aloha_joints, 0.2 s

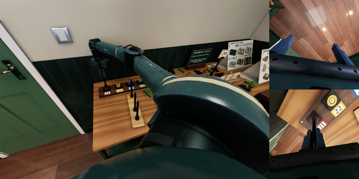R joints 91 33 -88 34 -91 92 71, 620 -396 152, 0 1 -100, -94 -34 0, 11. L joints -30 79 55 122 94 -115 32, 291 439 220, 0 0 -100, -12 99 0, 110. Torso joints 367. Base. Head -53 40. Camera 80 -68 505, 46 -61 -64, -80 -60 0
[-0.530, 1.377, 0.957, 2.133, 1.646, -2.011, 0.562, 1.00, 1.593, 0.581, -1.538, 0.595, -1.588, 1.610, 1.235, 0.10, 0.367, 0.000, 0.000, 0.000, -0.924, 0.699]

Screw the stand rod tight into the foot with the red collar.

[-0.530, 1.377, 0.957, 2.133, 1.646, -2.011, 0.563, 1.00, 1.591, 0.582, -1.531, 0.592, -1.588, 1.611, 1.747, 0.00, 0.367, 0.000, 0.000, 0.000, -0.924, 0.699]
